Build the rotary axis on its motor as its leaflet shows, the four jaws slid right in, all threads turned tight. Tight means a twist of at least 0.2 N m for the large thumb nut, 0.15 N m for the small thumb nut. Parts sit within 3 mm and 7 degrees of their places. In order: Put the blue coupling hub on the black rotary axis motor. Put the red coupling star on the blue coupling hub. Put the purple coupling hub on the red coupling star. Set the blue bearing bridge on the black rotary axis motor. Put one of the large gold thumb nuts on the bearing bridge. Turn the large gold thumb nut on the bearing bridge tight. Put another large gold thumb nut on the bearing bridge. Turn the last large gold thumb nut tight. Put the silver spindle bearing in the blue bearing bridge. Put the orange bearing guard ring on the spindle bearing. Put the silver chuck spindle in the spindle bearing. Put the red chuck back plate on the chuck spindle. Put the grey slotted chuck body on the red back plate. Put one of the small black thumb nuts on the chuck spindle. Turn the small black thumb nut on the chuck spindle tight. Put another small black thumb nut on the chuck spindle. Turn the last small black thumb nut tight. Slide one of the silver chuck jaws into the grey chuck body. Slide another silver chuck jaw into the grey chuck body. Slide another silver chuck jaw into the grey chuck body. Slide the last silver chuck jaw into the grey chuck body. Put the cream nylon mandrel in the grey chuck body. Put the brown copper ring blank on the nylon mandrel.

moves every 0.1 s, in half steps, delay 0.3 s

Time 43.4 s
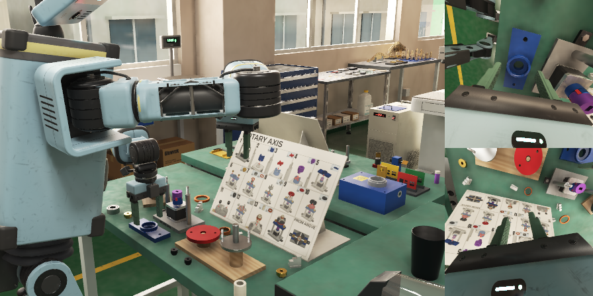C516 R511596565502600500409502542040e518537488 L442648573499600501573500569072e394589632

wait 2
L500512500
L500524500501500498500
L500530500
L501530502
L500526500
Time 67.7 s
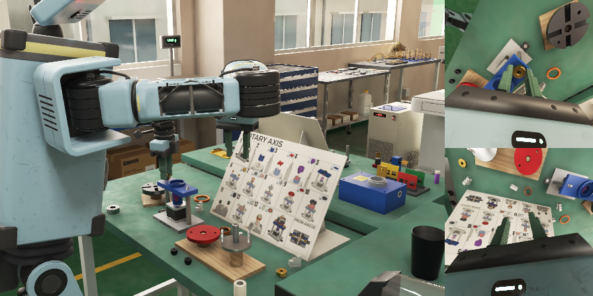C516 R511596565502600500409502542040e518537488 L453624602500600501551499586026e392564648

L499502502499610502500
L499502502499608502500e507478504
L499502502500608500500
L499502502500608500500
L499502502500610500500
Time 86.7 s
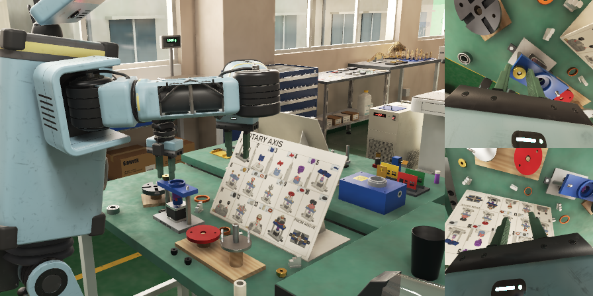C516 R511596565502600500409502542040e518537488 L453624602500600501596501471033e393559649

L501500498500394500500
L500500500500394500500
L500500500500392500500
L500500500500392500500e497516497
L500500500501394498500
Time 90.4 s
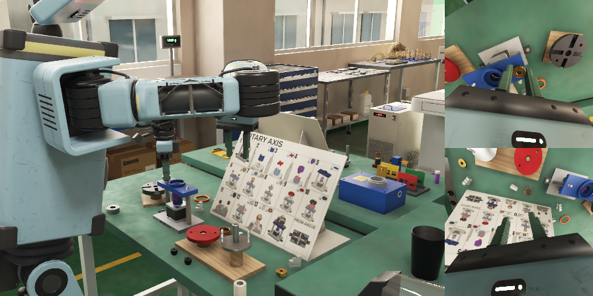C516 R511596565502600500409502542040e518537488 L453624602500600501508499600026e391568647

L498502501500608500500
L498502501502606501500e507476504
L499502502502606501500
L499502502502608501500
L499502502500608500500
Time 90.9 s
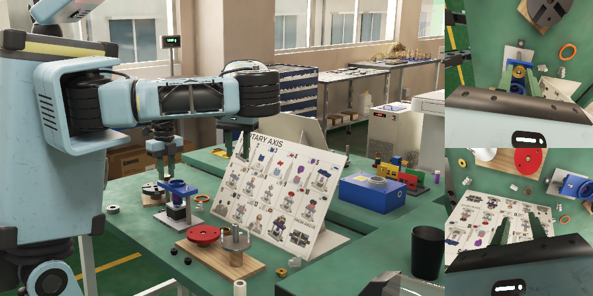C516 R511596565502600500409502542040e518537488 L453624602500600500583500555026e392564648

L500502500499608502500
L498502499500608500504e506480502
L500500500500496500500
hold
hold
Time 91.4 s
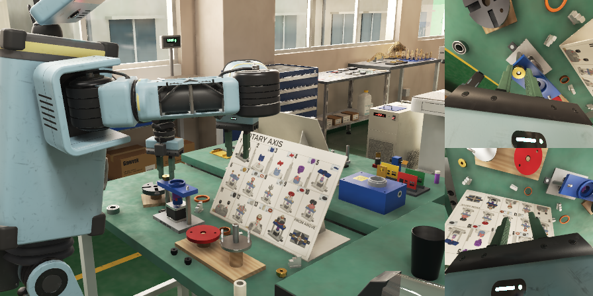C516 R511596565502600500409502542040e518537488 L453625602500600501588501453027e394558649

hold
hold
L500500500500498500510
L500500500500498500507
L500498500
R501500496500488500500 L500482500
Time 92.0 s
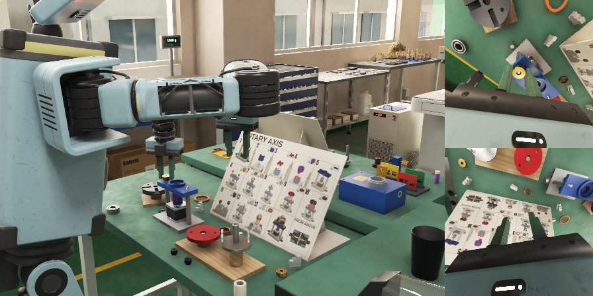C516 R511595565502600500409502542040e518537488 L453625602500600501596500472026e394559649

R505500489500474500500 L499460502
R515514469500450500500 L502432523500490500500
R525534447500426500500 L508412554502476501500
R536554431498418499500 L510404577502470501500
R540568422499420498500e494520426 L509408588500472500500
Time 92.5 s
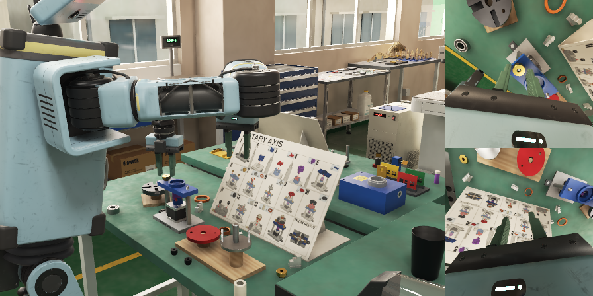C516 R511595564502600500406502533040e518537486 L453620602500600501596500473033e393557649

R539576418501426498500 L508428585500474500500
R539576419500430500500 L507450572500474500500
R539578419498434499500 L505478549499482502500
R541578420501436498500 L503498526502492501500
R538580421501436498500 L502506509502496501500
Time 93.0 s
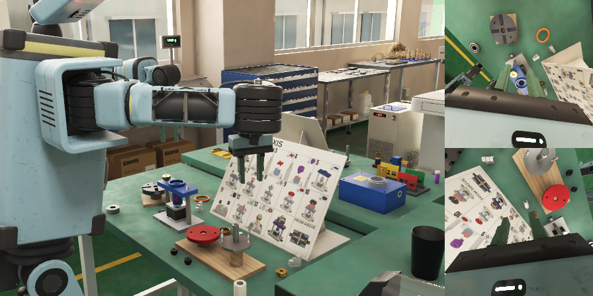C516 R521612543502600500409502459040e516544465 L455596623500600501600500499033e385544655

R538582423499436498500
R537584425499430498500e488512468 L500500500500500500500
R537584427500424500503
R531572442500434500500
R522556458501450498500
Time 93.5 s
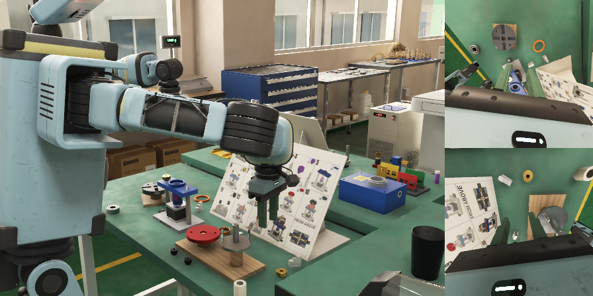C516 R532634522502600500449501414040e512549452 L456595628499600501600500506033e385544656

R511540474501470498500
R506526487
R503512497
hold
hold
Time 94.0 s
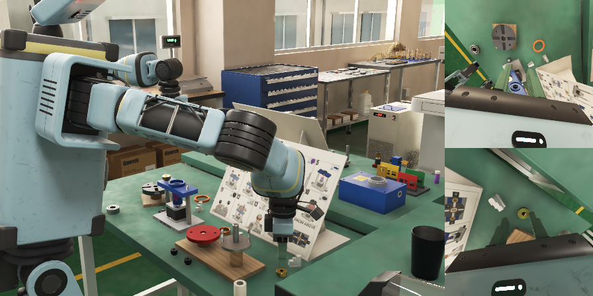C516 R538650510502600500492500400043e510553450 L456595628500600501600500506033e385544656

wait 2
R497502497
R494506492
R492512492498500499500
R495514495
R497518497
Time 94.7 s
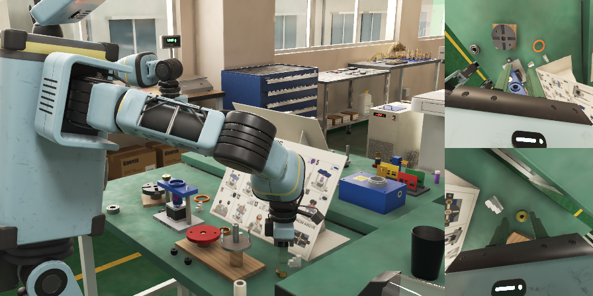C516 R537651509502600500492500400043e510553450 L456595628500600501600500506033e385544656

R499522498
R500518500
R502510501
R500504500
hold
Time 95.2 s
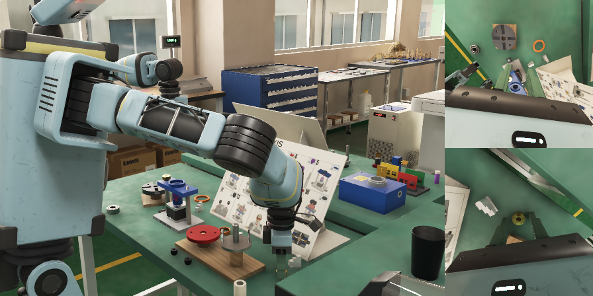C516 R536656508502600499492500400043e510555451 L456595628500600501600500506033e385544656

hold
R500500500500500500460
R500500500500500500460
R500500500500500500460
R500500500500500500472
hold
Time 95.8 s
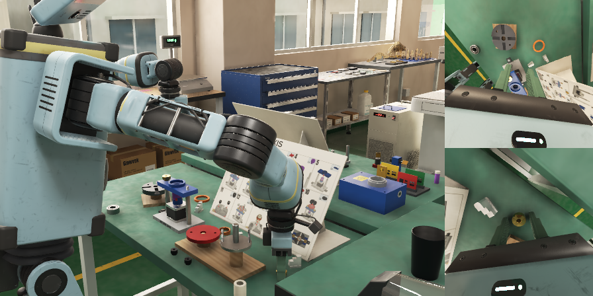C516 R537657508502600499492500400027e511555451 L456595628500600501600500506033e385544656

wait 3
R500478500
R499450502
R499414502 L500500500
R495394505500494500500
R476398527498464499500e496464484
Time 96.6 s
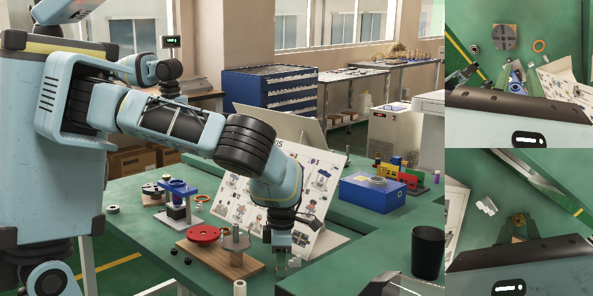C516 R537652508502600500492500400026e510553449 L456595628500600501600500506033e385544656

R455418552498434501500e507472510
R437438572498424501500e516484531
R426454581498428501500e522492548 L499502502
R420462586500436500500e526494563
R419468590500440500500
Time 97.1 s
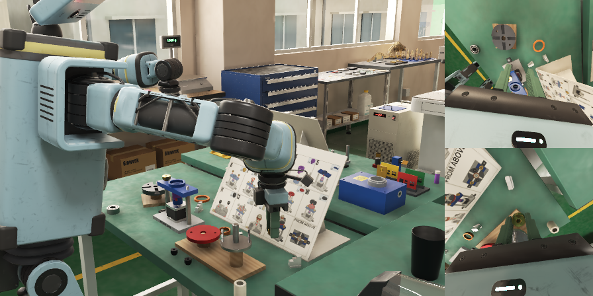C516 R528628518502600499531499405026e510546448 L456595628500600501600500506033e385544656

R417476589499444502500
R417478591499446502500
R419480590499446502500
R417484591500446500500e511494611
R417488591500444500500e503492617
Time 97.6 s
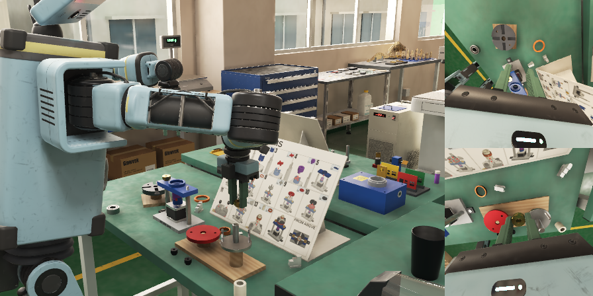C516 R506620542502600499576498435026e517545468 L456595628500600501600500506033e385544656

R417492591500442500500e493498616
R419494590499436502500e482502616
R422498586499432502500e475502611
R435506571500440500500
R453510551502454501500
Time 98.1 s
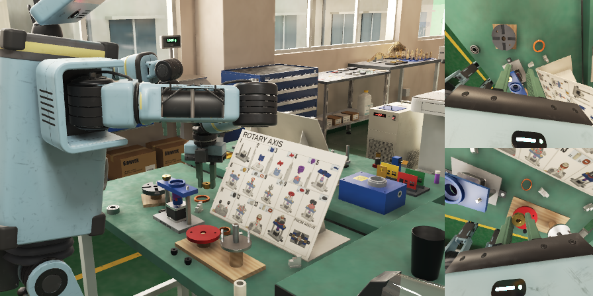C516 R486617564503600499598497478026e518544493 L456595628500600501600500506033e385544656

R473510530502476501500
R488510513
R496508505
R499502502500500500500
R500500500
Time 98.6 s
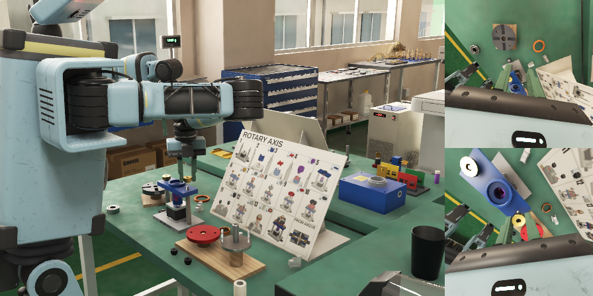C516 R473619579502600499598498519026e512546515 L456595628500600501600500506033e385544656

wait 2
R501502498
R501504498
R501506498502500501500
R501508498
R501508498
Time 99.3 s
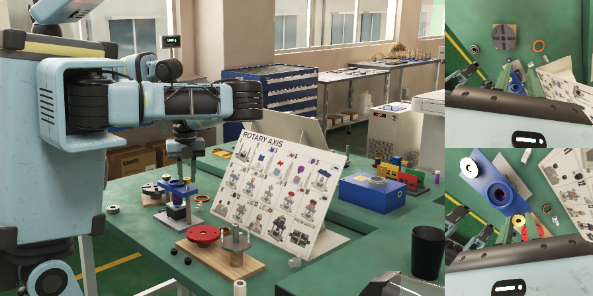C516 R473620579502600499598498519026e511547515 L456595628500600501600500506033e385544656

R500508500
R500510500
R500510500
R500510500
R499514502
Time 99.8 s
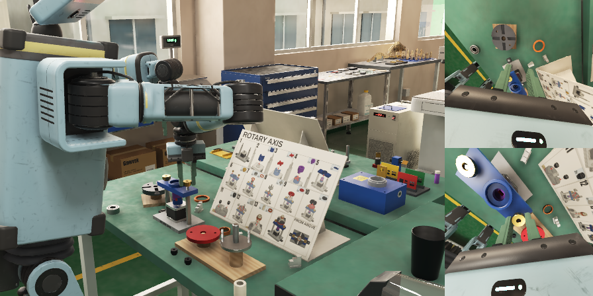C516 R473622579502600500598498519026e512548515 L456595628500600501600500506033e385544656

R499508502
R500500500
R499500502
hold
hold
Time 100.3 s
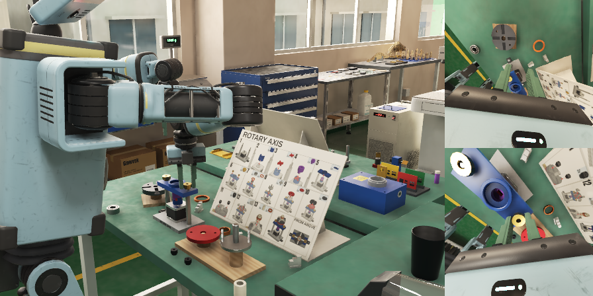C516 R473624579502600500598498519026e511549515 L456595628500600501600500506033e385544656

hold
hold
R499500502501544502500
R499500504501588502500
R499500504500606500500
R499500504500608500500
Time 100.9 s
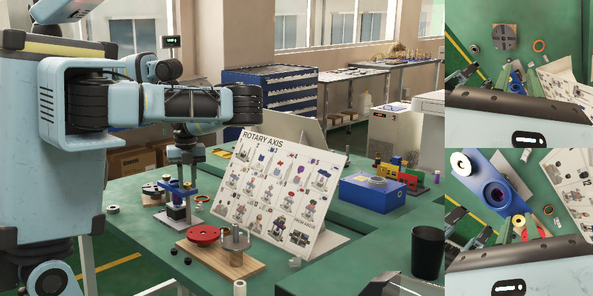C516 R473624579502600500599498516026e511549515 L456595628500600501600500506033e385544656

R501500504501608502500e499512496
R501500504501608502500
R501500504502610501500
R501500504502610501500
R503500503501610502500e499514496
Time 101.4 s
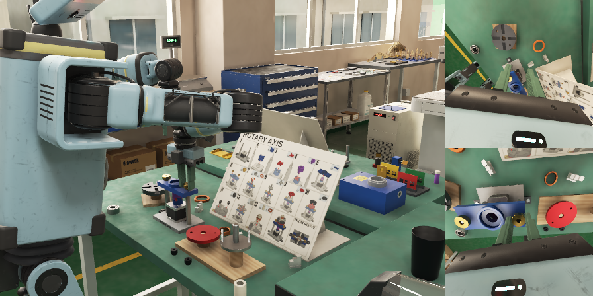C516 R473624579502600500562499422026e511554514 L456595628500600501600500506033e384544656

R503500503502610501500
R503500503502610501500
R503500503502608501500
R503500503502608501500
R504500501500608500500e497514495
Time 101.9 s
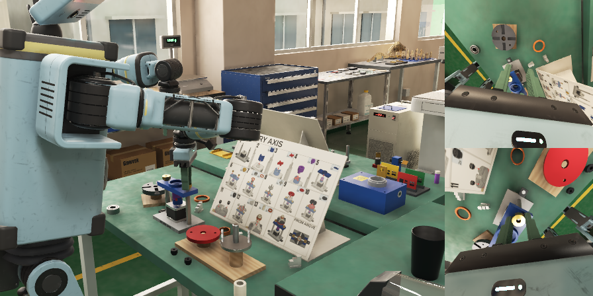C516 R473624579502600500467501406026e511558513 L456595628500600501600500506033e385544656

R504500501500608500500
R504500501502608501500
R504500501502608501500
R504500501501606502500e497518495
R504500501499606502500
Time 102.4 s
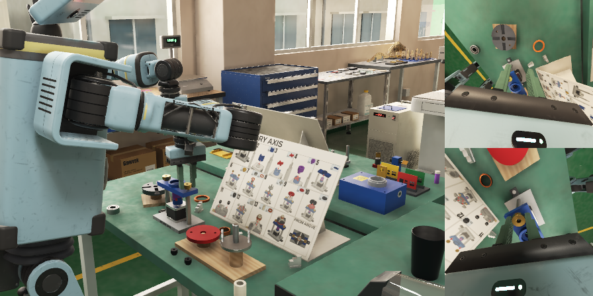C516 R473624579502600500403502477026e510563512 L456595628500600501600500506033e384544655

R504500501499608502500
R504500501502608501500
R504498501502608501500
R502498501502608501500e494520492
R502498501502608501500
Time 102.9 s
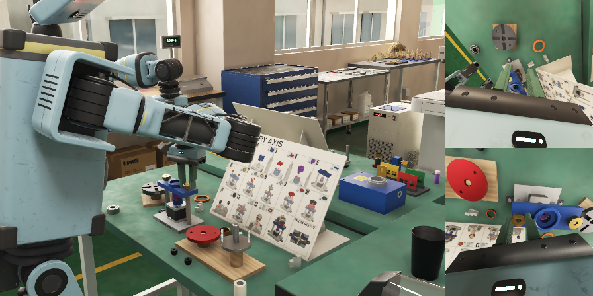C516 R473624579502600500421502561026e508568511 L456595628500600501600500506033e385544656

R502498501502608501500
R502498501502606501500e491524493
R501498502504606501500
R501498502504600501500
R503498503502564501500
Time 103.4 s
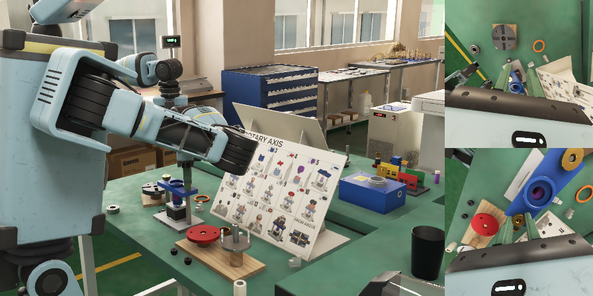C516 R473624579502600499509501600026e506575509 L456595628500600501600500506033e385544656

R503498503502524501500
hold
hold
R502500501500500500500
hold
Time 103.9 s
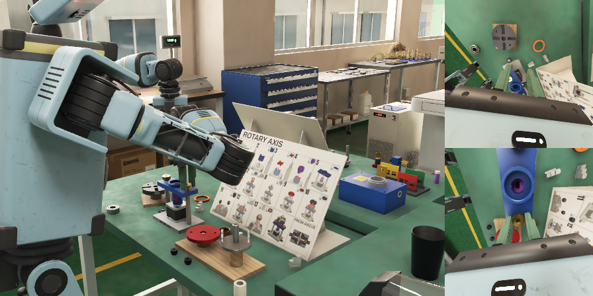C516 R473624579501600500562500578026e504580508 L456595628500600501600500506033e385544656

hold
hold
R500500500500500500500
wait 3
R500500500500498500510
R500500500500500500507
R500500500500500500500
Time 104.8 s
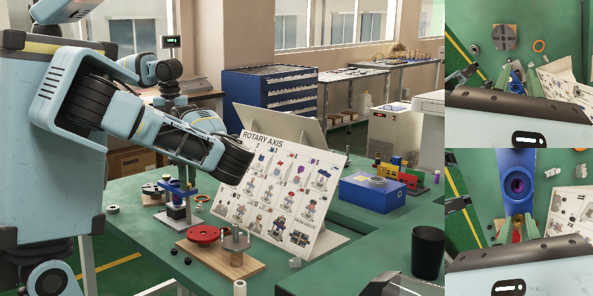C516 R473624579501600500563500578026e504580508 L456595628500600501600500506033e385544656

R502500501501470498500
R501498502501426498500
R499498502500400500500
R499498502500392500500e513468504
R499498502500392500500
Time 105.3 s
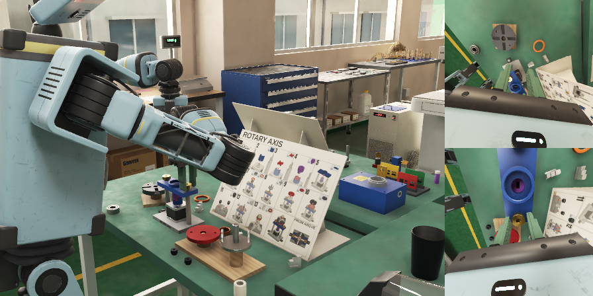C516 R473624579502600500549499587033e504578509 L456595628500600501600500506033e385544656

R499496502501392498500
R500500500500392500500
R500500500500390500500e511474505
R500500500501392498500
R498500499501392498500
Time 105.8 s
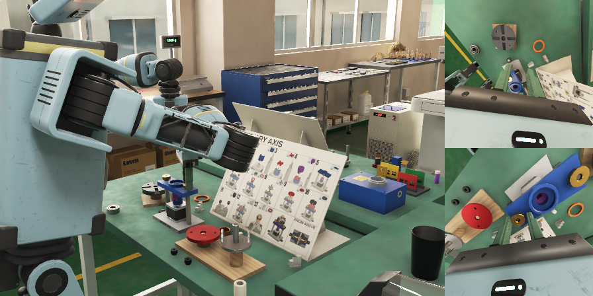C516 R473624579502600500463500593033e507572510 L456595628500600501600500506033e384544655

R500498500499392498500
R500498500498392499500e507474506
R498500499500390500500
R500500500500392500500
R500500500501392498500
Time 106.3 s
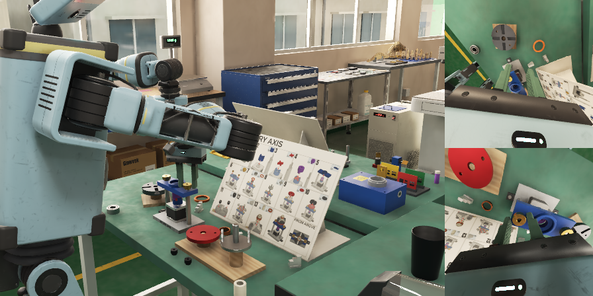C516 R473624579502600500400502509033e509565511 L456595628500600501600500506033e385544656

R500500500501392498500e505476505
R500500500501390498500
R500500500500392500500
R500500500498392499500
R500500500501392498500
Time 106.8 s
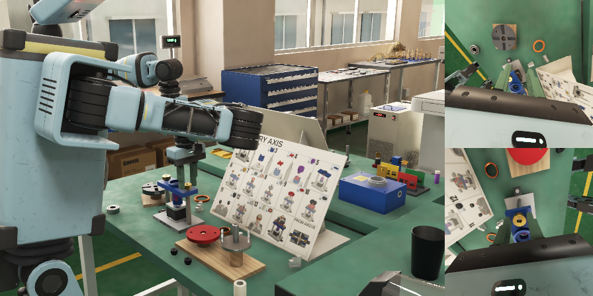C516 R473624579502600501439502420033e511559512 L456595628500600501600500506033e385544656

R498500499501392498500e503478505
R500500500500392500500
R500500500500390500500
R500500500501392498500
R498500499501392498500
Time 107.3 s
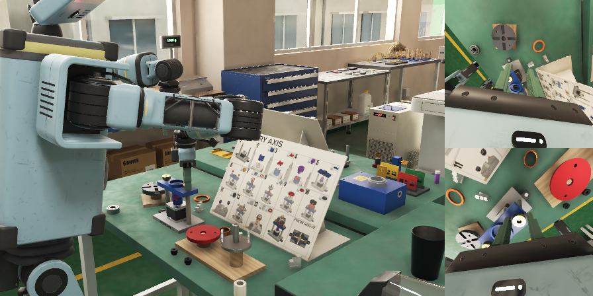C516 R473624579502600500535500406033e511555513 L456595628500600501600500506033e385544656

R500500500500392500500e501480504
R500500500500390500500
R500498500500392500500
R500500500500420500500
R500500500500462500500
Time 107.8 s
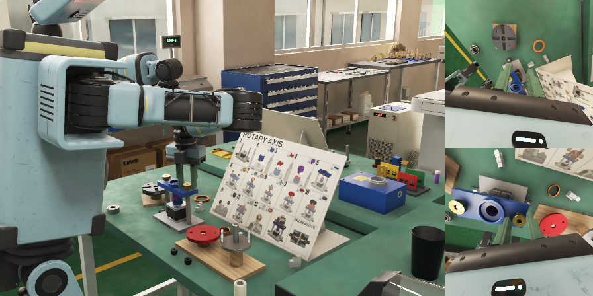C516 R473624579502600500595498469033e511552514 L456595628500600501600500506033e385544656

L500500500
R500500500500500500486
R500500500
hold
hold
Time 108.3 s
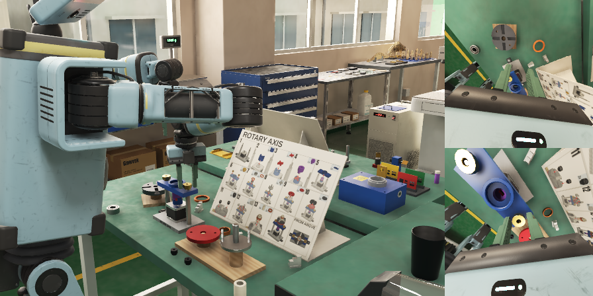C516 R473624579501600500597499526033e511550515 L456595628500600501600500506033e385544656

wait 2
R500500500500546500500
R500500500500590500500
R500500500500606500500e501508498
R500500500500608500500
R500500500500610500500
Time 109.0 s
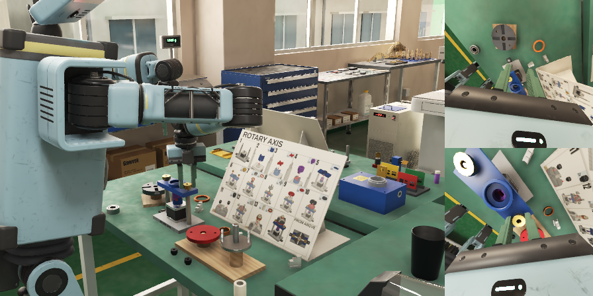C516 R473624579502600500600498503026e511551514 L456595628500600501600500506033e385544656

R500500500499610502500
R500500500499608502500
R500500500500608500500e499512496
R500500500502608501500
R499500502501610502500
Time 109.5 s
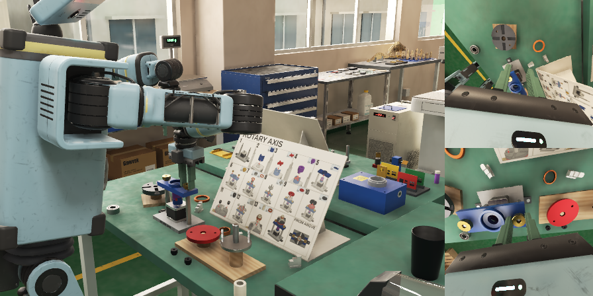C516 R473624579502600500556499417026e511555513 L456595628500600501600500506033e385544656

R501500502501610502500
R501500502501608502500e499514496
R501500502500608500500
R501500502500610500500
R501500502502610501500
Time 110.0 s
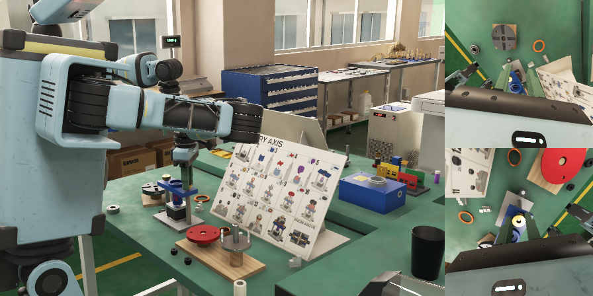C516 R473624579501600500460501408026e511559512 L456595628500600501600500506033e385544656

R501500502502608501500
R501500502501608502500e495516495
R501500502501610502500
R503500503501610502500
R503500503500610500500
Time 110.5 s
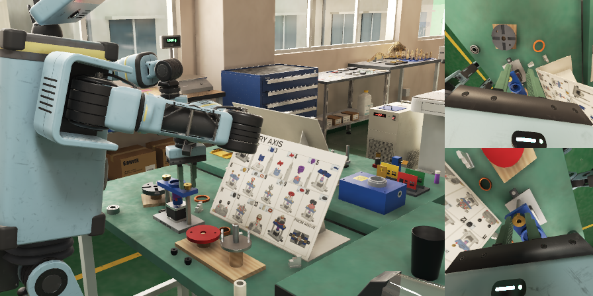C516 R473624579502600500401502484026e510565511 L456595628500600501600500506033e385544656

R503500503500608500500e495520496
R503500503502608501500
R503500503502610501500
R505500504502610501500
R505500504502608501500e491522493
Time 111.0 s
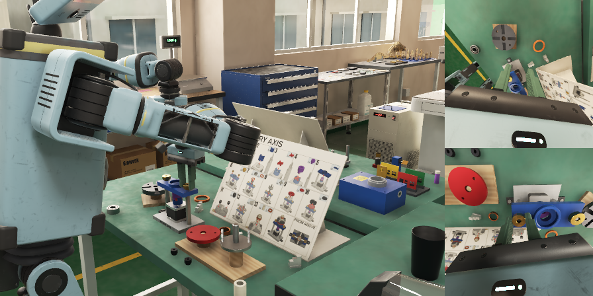C516 R473624579502600500427501568026e508569510 L456595628500600501600500506033e385544656

R505500504502610501500
R505500504502610501500
R506500502502602501500e491522495
R506500502502564499500
R506500502501524498500
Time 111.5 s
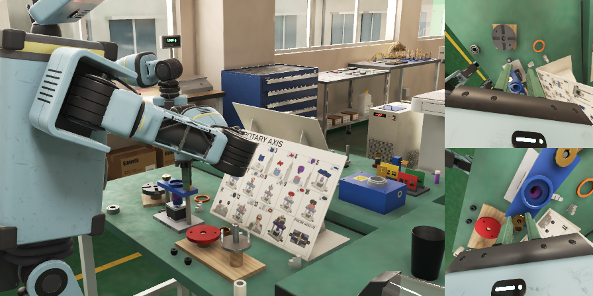C516 R473624579501600499529500596026e504578509 L456595628500600501600500506033e384544656

hold
hold
R502500501500500500500
hold
hold
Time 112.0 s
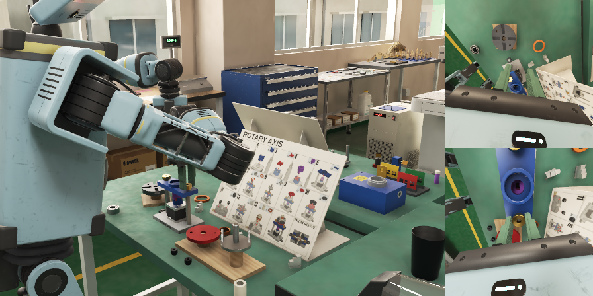C516 R473624579501600500563500578026e504580509 L456595628500600501600500506033e385544656

hold
R500500500500500500500
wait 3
R500500500500500500510
R500500500500500500507
hold
R502500501501470498500
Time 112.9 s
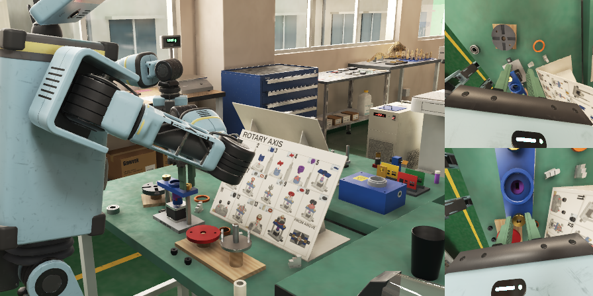C516 R473624579501600500564500577035e504580509 L456595628500600501600500506033e385544656

R504500501501426498500
R504498501501400498500
R502498501501392498500e513468504
R499500502500390500500
R500500500500390500500
